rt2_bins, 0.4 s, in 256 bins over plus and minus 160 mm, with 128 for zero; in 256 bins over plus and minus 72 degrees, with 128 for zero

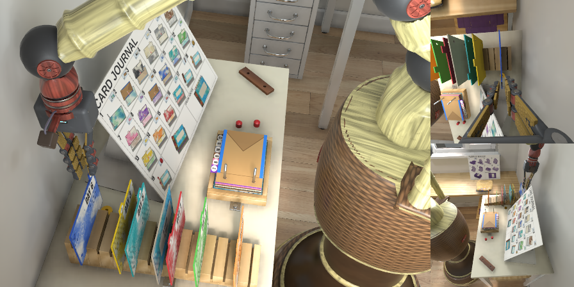R 569 442 1003, -7 -2 -100, 95 30 -7, 13. Camera 99 953 1876, 24 -59 -77, -90 -43 5

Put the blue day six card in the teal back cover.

0 128 127 128 128 128 128 230
